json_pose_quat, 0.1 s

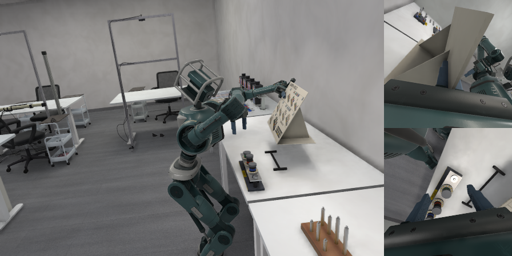R 262 -31 217, 1 1 -100, 53 85 1, 80. L 514 268 321, 4 -99 -12, -86 -10 50, 3. Base. Camera 460 -1490 747, -29 90 -32, 96 27 -11
{"right": {"position": [0.262, -0.031, 0.217], "rotation": [0.003, 0.274, 0.962, 0.004], "gripper": 0.080}, "left": {"position": [0.514, 0.268, 0.321], "rotation": [0.568, 0.659, -0.358, 0.340], "gripper": 0.003}, "base": [0.000, 0.000, 0.000]}

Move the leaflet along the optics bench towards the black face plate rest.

{"left": {"position": [0.555, 0.256, 0.322], "rotation": [0.558, 0.671, -0.330, 0.361], "gripper": 0.000}}
